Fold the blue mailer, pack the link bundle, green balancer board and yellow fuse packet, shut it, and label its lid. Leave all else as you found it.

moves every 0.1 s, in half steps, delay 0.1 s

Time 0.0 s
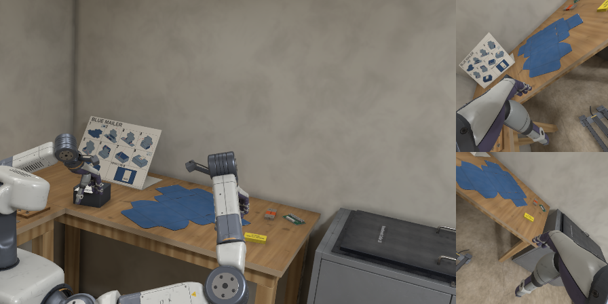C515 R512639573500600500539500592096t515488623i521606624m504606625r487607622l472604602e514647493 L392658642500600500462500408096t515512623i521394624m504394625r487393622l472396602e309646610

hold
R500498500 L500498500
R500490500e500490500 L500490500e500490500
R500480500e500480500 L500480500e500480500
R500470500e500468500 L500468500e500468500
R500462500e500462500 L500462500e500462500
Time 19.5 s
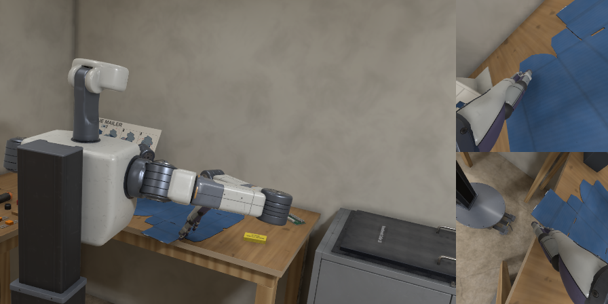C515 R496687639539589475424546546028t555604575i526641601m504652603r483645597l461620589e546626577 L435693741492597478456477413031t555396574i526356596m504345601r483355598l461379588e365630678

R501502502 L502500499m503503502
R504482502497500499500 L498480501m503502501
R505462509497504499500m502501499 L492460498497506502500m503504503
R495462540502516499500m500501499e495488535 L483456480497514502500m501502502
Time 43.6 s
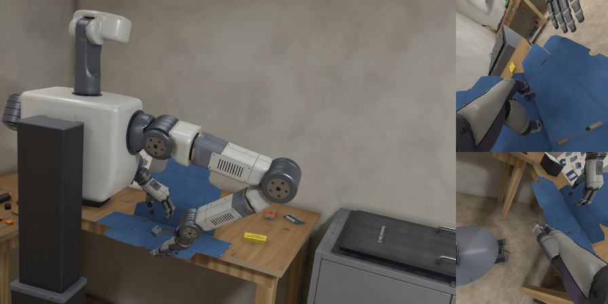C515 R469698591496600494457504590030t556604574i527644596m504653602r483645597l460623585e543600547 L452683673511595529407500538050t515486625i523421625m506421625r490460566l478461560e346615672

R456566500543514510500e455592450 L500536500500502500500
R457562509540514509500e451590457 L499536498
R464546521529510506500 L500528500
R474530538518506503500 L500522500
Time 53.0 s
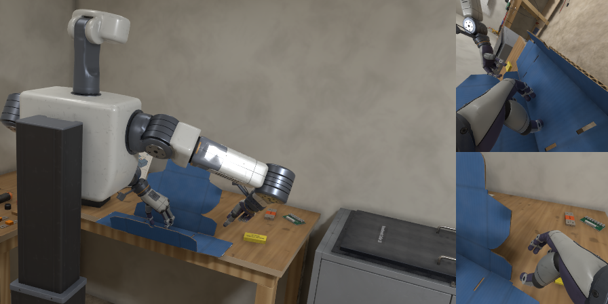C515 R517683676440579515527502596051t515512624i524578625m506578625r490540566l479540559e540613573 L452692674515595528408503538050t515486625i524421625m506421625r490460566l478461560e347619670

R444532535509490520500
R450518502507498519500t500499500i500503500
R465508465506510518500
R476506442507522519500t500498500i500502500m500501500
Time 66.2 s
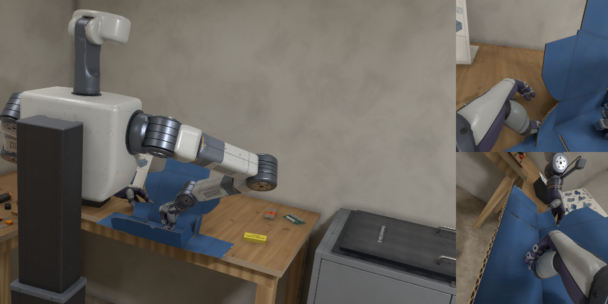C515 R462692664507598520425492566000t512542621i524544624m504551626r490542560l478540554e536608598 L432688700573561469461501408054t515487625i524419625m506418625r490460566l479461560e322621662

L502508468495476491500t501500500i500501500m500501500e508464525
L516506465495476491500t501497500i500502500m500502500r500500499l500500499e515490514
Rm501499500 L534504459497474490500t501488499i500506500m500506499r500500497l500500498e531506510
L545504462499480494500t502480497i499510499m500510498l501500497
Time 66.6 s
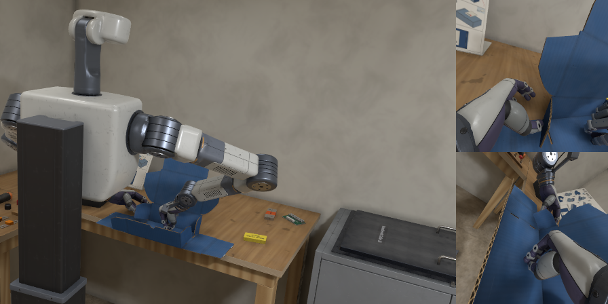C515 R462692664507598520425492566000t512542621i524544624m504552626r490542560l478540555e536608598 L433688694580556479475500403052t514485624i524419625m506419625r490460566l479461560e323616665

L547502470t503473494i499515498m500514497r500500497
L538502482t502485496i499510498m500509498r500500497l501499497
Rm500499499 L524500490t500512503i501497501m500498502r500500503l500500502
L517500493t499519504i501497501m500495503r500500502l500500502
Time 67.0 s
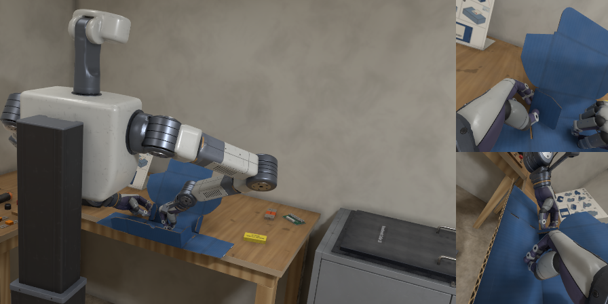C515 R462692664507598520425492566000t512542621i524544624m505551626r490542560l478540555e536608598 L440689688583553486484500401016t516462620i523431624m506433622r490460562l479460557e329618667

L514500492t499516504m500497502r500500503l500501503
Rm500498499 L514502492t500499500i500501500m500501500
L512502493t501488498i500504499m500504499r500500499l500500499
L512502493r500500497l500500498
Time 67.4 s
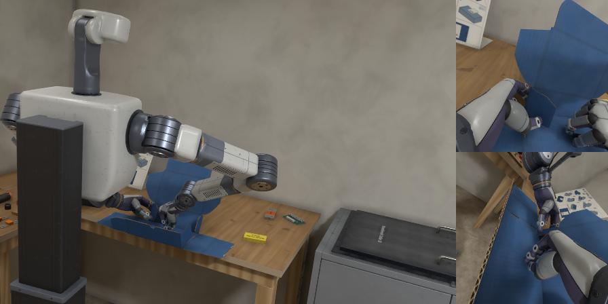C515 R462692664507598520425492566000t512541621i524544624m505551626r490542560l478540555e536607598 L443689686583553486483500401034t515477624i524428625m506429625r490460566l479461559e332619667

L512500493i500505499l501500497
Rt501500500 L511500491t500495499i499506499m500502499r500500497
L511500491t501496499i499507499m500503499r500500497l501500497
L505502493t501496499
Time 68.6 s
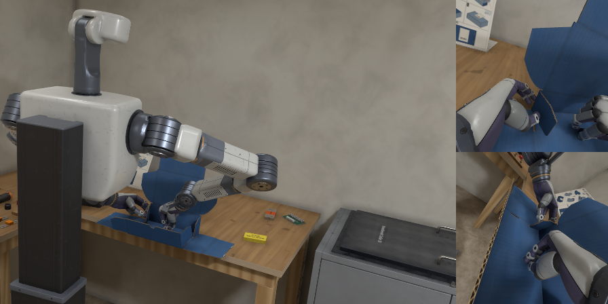C515 R462692664507598520425492566000t512542621i524544624m505551626r490542560l478540555e536607598 L432687687579561487484501401026t515470623i523429625m506430624r491460561l479461555e323610668

L414480488503500526500t500506501m500499500r500500502l500500502e456422507
L424490449502500520500t500506501m500498501r499499503l500500503e454452492
L434496416502500511500t500505501i500499500r499499503l500500502e450482478
L441502391501500506500i500499501r500500502l500500502e445508465
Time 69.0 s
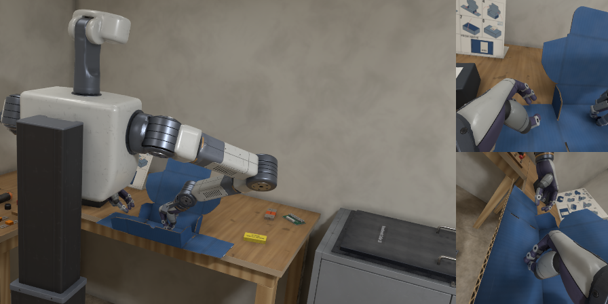C515 R462692664507598520425492566000t512541622i523544624m506551626r490542560l478540555e536608598 L415684683568572489484500401032t515476623i523429625m506429624r490460564l479461558e313599667

L443506383t500502501m500499501r500500502e435528448
Rt501500500 L451512385498498501500e440544440
L463522389498492497500t500502500i500499500m500498500e450562434
L488526400499490494500t500504500i500496500m500497500e482570450
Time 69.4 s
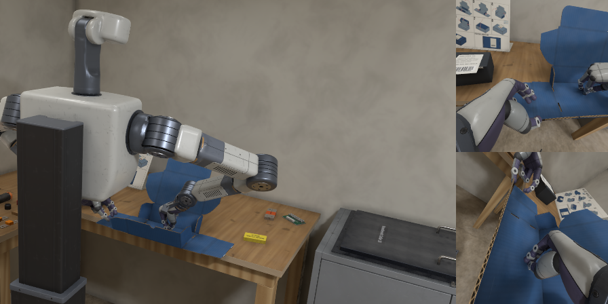C515 R462692664507598520425492566000t512541622i523544624m506551626r490542560l478540555e536608598 L405685662567574490485500401036t515478624i523428626m506428625r490460566l479461559e304604659

L517526418499492491500t500501500i500499500m500499500
Ri503506502 L539518452499496491500t501504500i500496500m500496500
L543512491498502492500t501501500i500499500m500499500
L537506527498508492500t500505500i500495500m500496500
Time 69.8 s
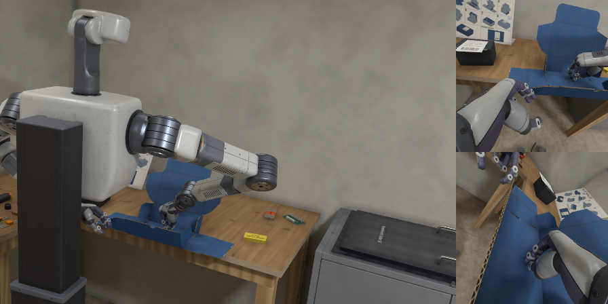C515 R462692664507598520425492566000t512541622i523544624m506551626r490542560l478540555e536608598 L406689646571570493490501400041t515481624i523425626m506425625r490460566l479461559e304617653

L529502550498514492500t500501500i500499500m500499500
L530500559498522492500t500504500i500495500m500496500
L537498555498534492500t500503500i500495500
L546498543498542492500i501494500
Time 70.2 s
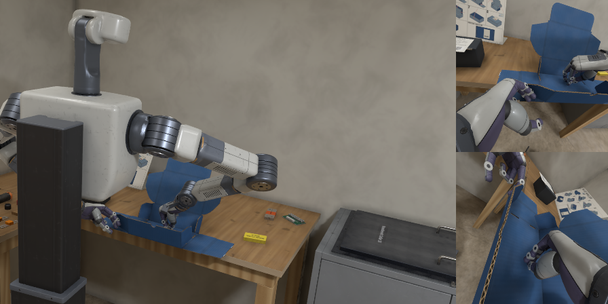C515 R462692664507598520425492566000t512541622i524544624m506551626r490542560l478540555e536608598 L414689654574565484479500402049t515485624i523422626m506421625r490460566l479461559e308614657

L551498528498546492500t500498500i501499500m500501500
L553500511497542495500t500495500i500502500m500502500
L554500496499534498500t501488499i500506499m500505499r500500498l500500498
L548500491500522500500t501481497i499510499m500509498r500500497l501500497
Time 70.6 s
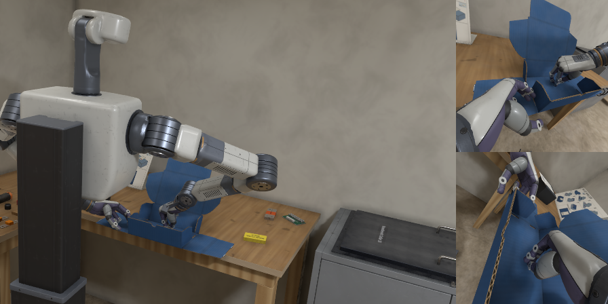C515 R462692664507598520425492566000t512541622i524544624m506551626r490542560l478540555e536607598 L423689657569562462451500413046t515483624i523423625m506421625r490460566l479461559e313614661

L534500491500510500500t502472492i499514497m499514496r500500497
L520502495t502480494i499512498m499512497r500500497l501499497
L516500500500500500500t501493499i500504500m500503500r500500497
L517500502t501496499i500502500m500500501r500500497l500499498
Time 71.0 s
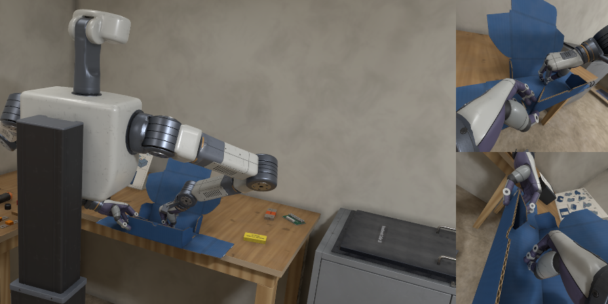C515 R462692664507598520425492566000t512541622i524544624m506551626r490542560l478540555e536608598 L429689655566562457445500417013t515464620i522435623m506436622r490460562l479460556e317614664

L517500502t501500500i501499500m500497501r500500497l500500498
L516502500t501496499m500499500l500500498
L516500500t501490498i500505500m500505500r500499497l500499498
L516500500t502479493i499511498m500511497
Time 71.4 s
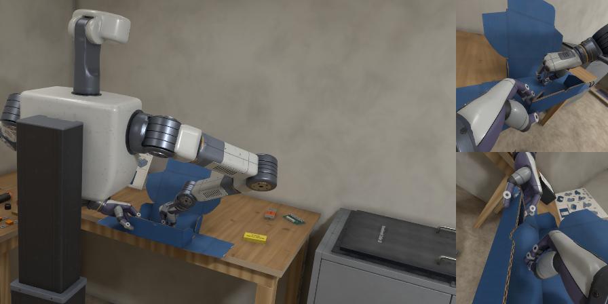C515 R462692664507598520425492566000t512541622i524544624m506551626r490542560l478540555e536608598 L431689655566562457445500417018t515466622i523435623m506433623r490460559l479460553e320614665

L516500500t503477491i499511497m500511497l500499499
L510500506t503484495i499507499m500506499r500499499l500499499
L499500514t502493499i500503500m500499502
L489498520t501496499i500501500m500499501
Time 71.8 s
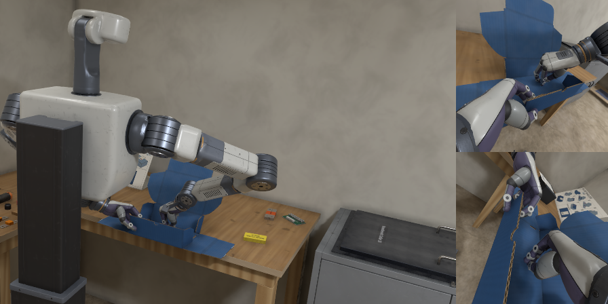C515 R462692665507598520425492566000t512541622i523543623m506551626r490542560l478540555e536607598 L433689654566562456445500417004t514461621i523441623m506444621r490459557l478459552e322614666

L481498523501498502500t500497499i500502499m500501499r500501500l500501501
L463496524502496503500t499498498i500499499m500500498
L441490523503490505500m500500499
L423484515506482503500m500499500
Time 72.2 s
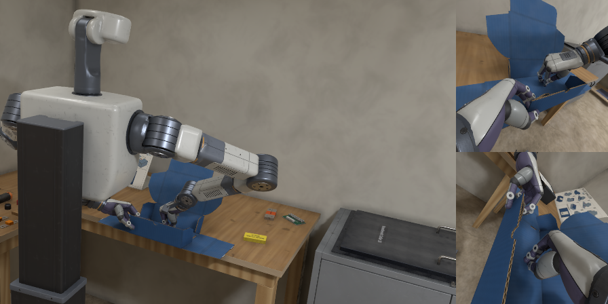C515 R463692665507598520425492566000t512541622i523544624m506551626r490542560l478540555e536607598 L428688657565563458446500416008t516465622i523440623m506444620r490459557l478459552e315611664

L415480506510476501500t499500499i500497500m500496500e431470469
L423486494522480499500t499519502i500482502m500481503r500500503l500500502
L441498486539492500500t500526503i501478502m500478504r500501504l500500503
L454508476554504501500t500522503i501482502m500480504r500500507l501501503
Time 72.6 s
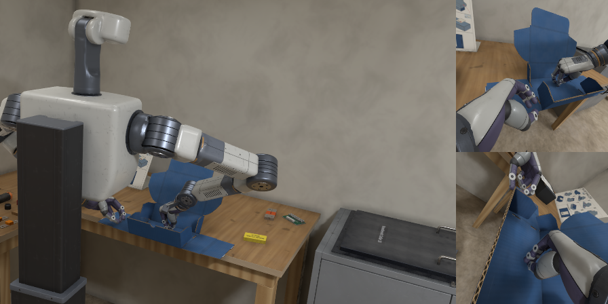C515 R462692665507598520425492566000t512541622i523544624m506551626r490542560l478540555e536608598 L413685659569567474457510410026t514472622i523430624m506432622r490460558l478459553e303608657

L463514473560510500500t501513502l500500502
L475512477548510499500i500497500m500495500l501502503
Ri503507502 L488508488t500503500i500498500m500498500r500500502
Li500499500l501501503
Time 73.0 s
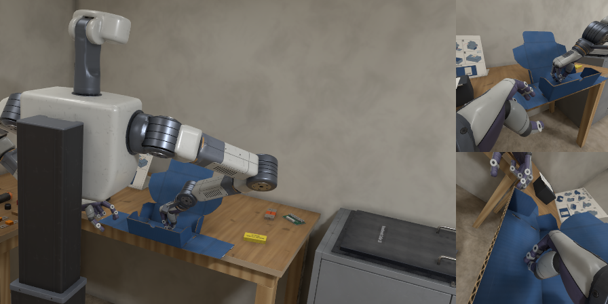C515 R462692665507598520425492566000t512541622i523544624m506551626r490542560l478540555e536608598 L406687655568573496453540421058t515490625i524417625m506417625r490460564l478461557e300612652

hold
Lm500499500
L497502499506500499500
Rm500497499 L487508489528504500500
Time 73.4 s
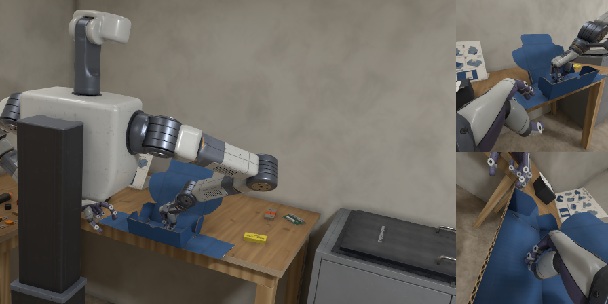C515 R463692665507598520425492566000t512541622i523544623m506551626r490542560l478540555e536608598 L406687654569573497453541422060t515491624i524416625m506416625r491460565l479461559e300612652

L472514477549510501500
L466518469561512501500e484532461
L467520471564510499500
L474530476560504500500
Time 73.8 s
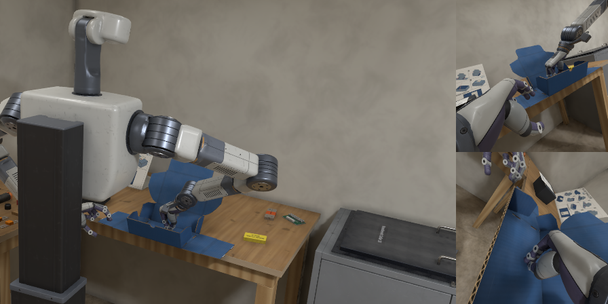C515 R462692665507598520425492566000t512541622i523544623m506550626r490542560l478540555e536608598 L401690651569571516448563442060t515491624i524416625m506415625r491460565l479461559e298615648

L487542482552496497500
L509562492539480496500
Rt500500499i504508503 L528576504529466490500
L541576518520462491500
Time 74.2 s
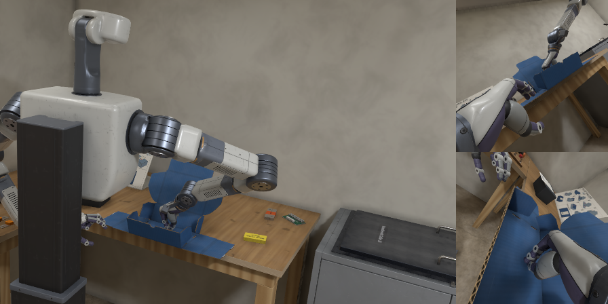C515 R462692665507598520425492566000t512541622i523544623m506550626r490542560l478540555e536608598 L400701649567558547456582463060t515491624i524416625m506415625r491460565l479461559e306633640

L542564531516466491500e584584469
L539542551514476492500
L533522557512488493500
L519508540507494496500
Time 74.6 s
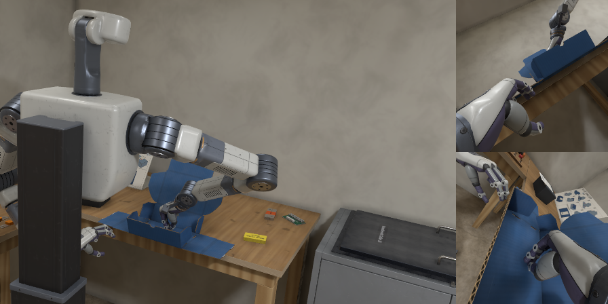C515 R462692665507598520425492566000t512540621i524544624m506550626r490542560l478540555e536608598 L408710658561548563467588465060t515491624i524416625m506416625r491460565l479461559e320646636

hold
L501500502
Ri503507502
Lm501499500
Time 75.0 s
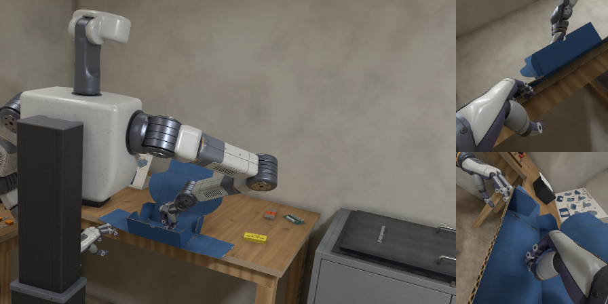C515 R462692665507598520425492566000t512540621i524544624m506550626r490542560l478540555e536608598 L408710660561546564468589466060t515491624i524416625m506416625r491460565l479461559e322646636

L502482508501504502500
L503454517501510502500
L503430526500516500500e459446545
Ri502506503 L502422527500522500500m500498501e455434550
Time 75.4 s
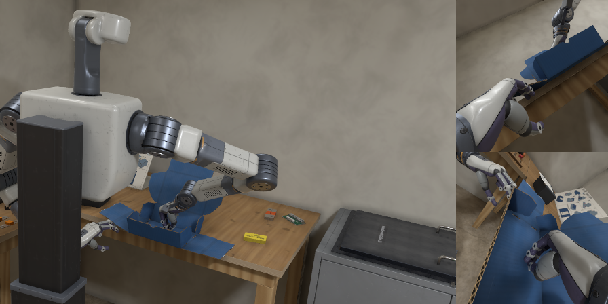C515 R462692665507598520425492566000t512540621i524545623m506550626r490542560l478540555e536608598 L408704662563547562466588468059t515491624i524416625m507417625r491460565l479461559e319644638

Ri502505503 L503422526500528500500e457428549
L504426523498534501500e460426547
Rt500501500 L510430524500538500500i500498500
L515438526500542500500
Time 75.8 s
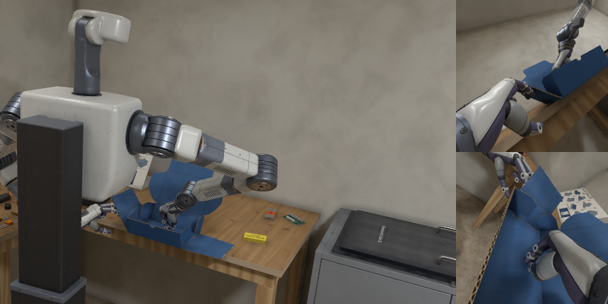C515 R462692665507598520425492566000t512540621i523544623m506550626r490542560l478540555e536608598 L410688666575547546460588476060t515491624i523417626m507415626r491460565l479461559e309627650

L523446528500542500500i500497500m500501499
L528454528499540498500m500500499
L533464520502538499500i501497500
L540474513505532497500i501496500
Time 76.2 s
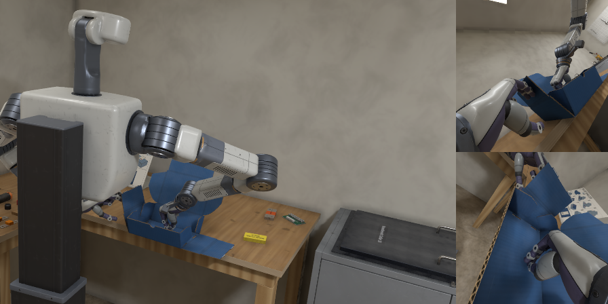C515 R462692665507598520425492566000t512540622i523544623m506550626r490542560l478540555e536608598 L414679670585546526456589487060t515491624i523417626m507415625r491460565l479461559e309619656

L548484502509526495500e545490534
L555490495509522492500
L556496493510518497500
L553500492511516503500
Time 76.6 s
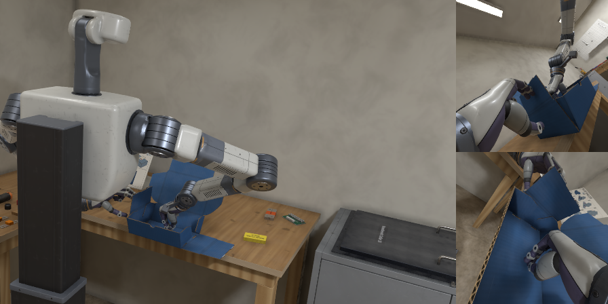C515 R462692665507598520425492566000t512540622i523544623m506550626r490542560l478540555e536607598 L425675669590542512457590501061t515491624i524414626m507415625r491460565l479461559e319616664

L544500495512514512500
L536500498511512523500m500501500
L526502501510508533500i500501500
Ri502506502 L522504501509508539500t500499500i500501500e502450524
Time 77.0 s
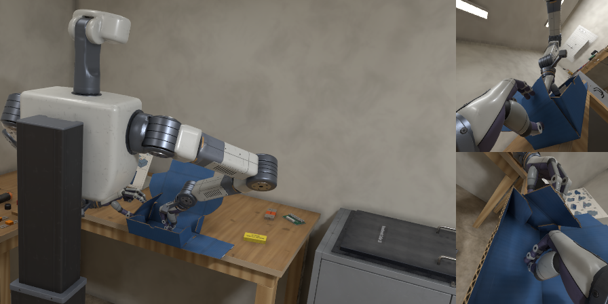C515 R462692665507598520425492566000t512540622i523544623m506550626r490542560l478540555e536607598 L432675668586550508449585511061t515491624i524414625m507415625r491460565l479461559e323614666

Rt500502500 L515506503508506542500t500496500m500501500e505448525
L514508501507506544500t501487499i499506500m500506499r500500499l500499499
L512510500507506544500t501479497i499512499m499510498r500500497l500500497
L511512498506508543500t502470493i499519498m499516497
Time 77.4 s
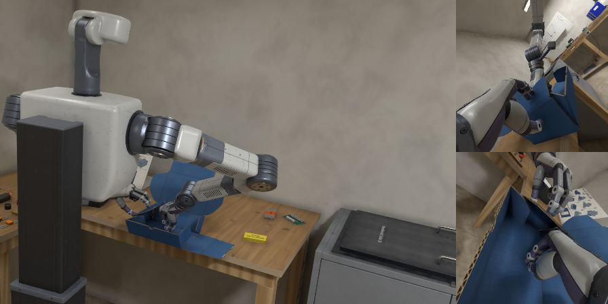C515 R462692665507598520425492566000t511540622i523544623m506550626r490542560l478540555e536608598 L434677668566574508426564519046t515479624i523415625m506421624r491460564l479461558e324603672

L506510499504506535500t500508501i500506500m500498501r500500502l500500502
Li501505501r500500502l500500502
Lt499520503i502506501
Li502508501r499500501l500500501
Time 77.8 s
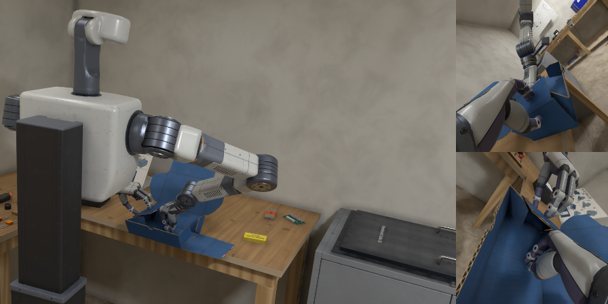C515 R463692665507598520425491566000t511540622i523544624m506550626r490542560l478540555e537608597 L434677668557582508419554522052t515484624i522414625m506420625r491460565l479461559e325598673

Ri502505502 Li502510500
R504512495t501500500i503506502m500499499r500500501 Li502511500
R515504489498502497500t500486503i506519505m501514503r500500502l500500501 Li502513500
R525494483498506497500t498461503i505542505m501535504r500498503l500500502 Li503514500
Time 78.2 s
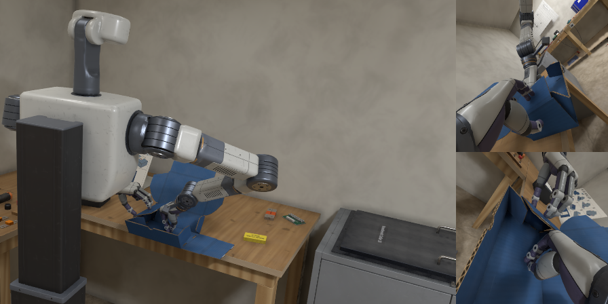C515 R464692664507598520425492566000t512538623i524548625m506553626r490542561l478540555e537607596 L434677668557582508419554522055t515487624i523414625m506420625r490460566l478461560e325598673

R529478478t500452500i502554500m500551499r500498504 L502518499i502515499
R526462480499504498500t502464498i498550496m499539497l500500502e522464473
R522444487500502500500t503480496i497526494m499524495r500500502e522452478 Li500511499
R519436489499502503500t502492498i498510497m499514496r500501502l501499503e522450473 Li499509499
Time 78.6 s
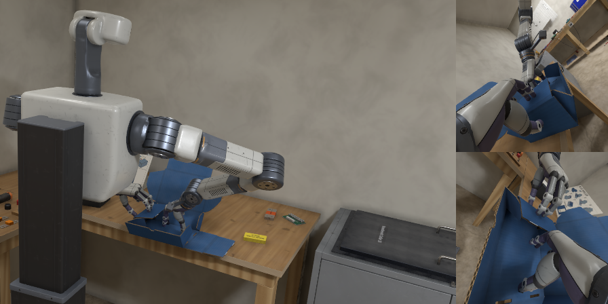C515 R469687660508598519427493568094t512492624i525601626m506600627r490540565l478540557e540604592 L435678667556583508418553522052t515487624i525421625m506420625r490460566l478461560e326599673

R517442490503504512500t501497499m500509497e521456465
R520452491503506521500m500501500e519466454
R520462491504508535500t501500500m501497501
R519468493505510544500m501496502
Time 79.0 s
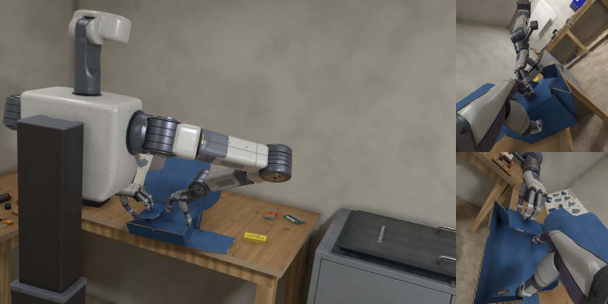C515 R472675658495598521432481571096t514487622i524604625m506608624r490541566l479539560e545594582 L435678668555583508418553522051t515487624i524422625m506420625r490460566l478461560e326599673

R519472493506512550500t501501501 Li499507500
R521472492507512552500 Li499506500
R521474492507512552500
R520476495506512550500
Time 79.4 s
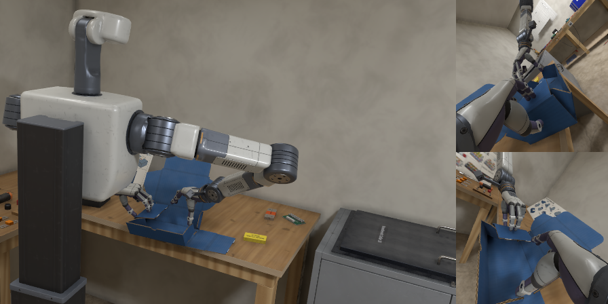C515 R475669657465589527448457574096t515488623i524604625m507606626r490541566l479539560e547592573 L435678668555583508418553522051t515487624i523421626m506420625r490460566l478461560e326599673

R518478494503512549500 Li500506499
R518480494503512549500 Li500505499
R517486493499512549500
R518492492495514547500
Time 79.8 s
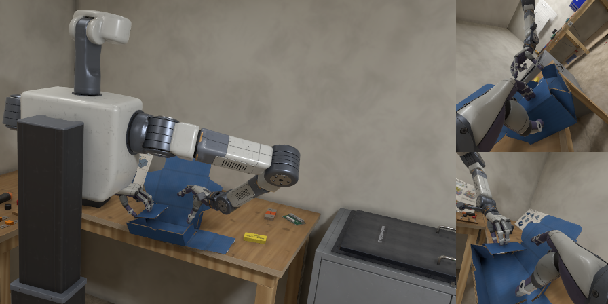C515 R477664656439572533472442577096t515488623i524604625m507606626r490541566l479539560e547593569 L435678668555583508418552522051t515487624i523421625m506420625r490460566l478461560e326599673

R518498492490512546500
R519504493488512547500 Li501505500
R518508494483512547500
R517512493481512546500 Li501504500
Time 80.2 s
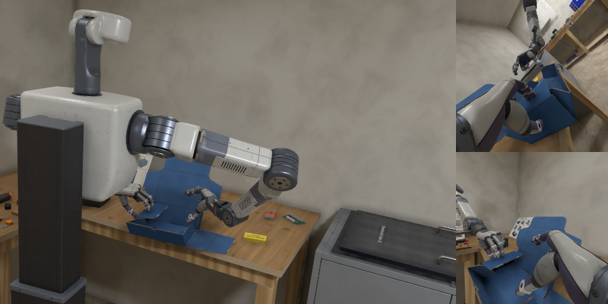C515 R481663654422553534498444583096t515488623i524604625m507606626r490541566l479539560e546596569 L435678668555583508418552522052t515487624i524421625m506420625r490460566l478461560e326599673

R517514493478510545500
R517516493478510545500
R517514493478510545500
R517514493478510545500
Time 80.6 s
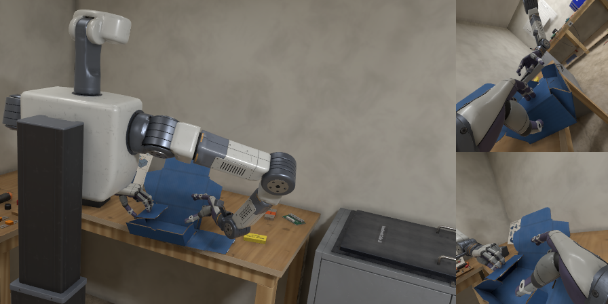C515 R483665652411531534520460589096t515488623i524604625m507606626r490541566l479539560e545600571 L435678668555583508418552522052t515487624i524421625m506420625r490460566l478461560e326599673

R518514492478510545500
R516516491480510544500 Li500504500
R512516493480510544500
R507516496481508539500
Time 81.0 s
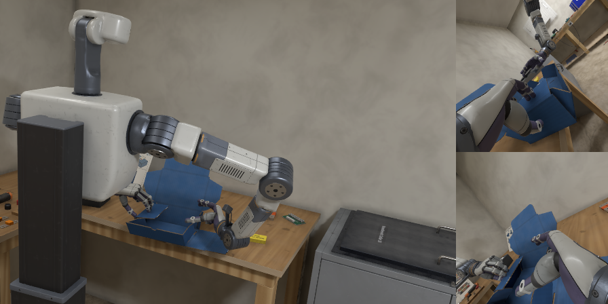C515 R486667651407510536534479592096t515488623i524604625m507606626r490541566l479539560e544603572 L435678668555583508418552522052t515487624i524420626m506420625r490460566l478461560e326599673

R494518501485506530500e492520518
R479518508491504517500
R472518512496502509500
R474522511
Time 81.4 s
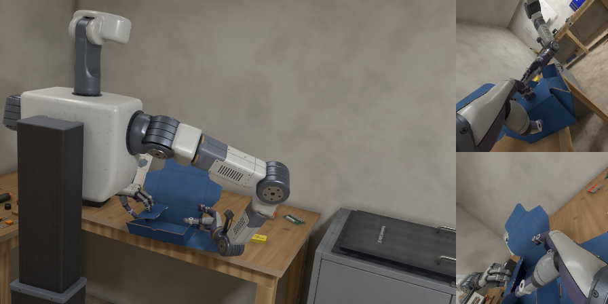C515 R484670652408496540540494592096t515488623i524604625m507606626r490541566l479539560e542608576 L435678668555583508418552522052t515487624i524420626m506420625r490460566l478461560e326599673

R483524507
R495524503
R500522500
R502520499 Li501503499
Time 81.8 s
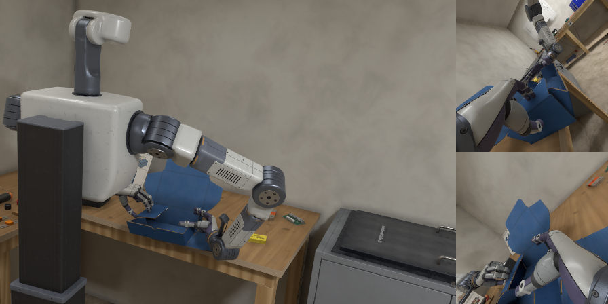C515 R482674653408496540540494591096t515488623i524604625m509606626r490541566l479539560e540612579 L435678668555583508418552522052t515487624i523421626m506420625r490460566l478461560e326599673

Rm497499500
R500510500497500499500
hold
Rt498500500m495500500
Rt497500500 Li500502500
